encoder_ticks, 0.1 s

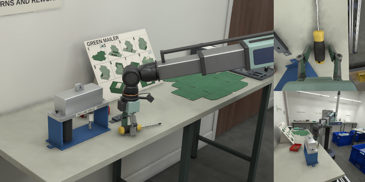R joints 46 77 143 143 0 -77 -30, 559 -519 796, 1 0 -100, 28 96 0, 56. Torso joints 704. Camera 1678 520 1581, -69 -62 -38, -68 73 5
2567,2921,143,143,2051,1177,1711,56,704

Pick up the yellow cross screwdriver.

2568,2922,143,143,2051,1177,1711,27,704
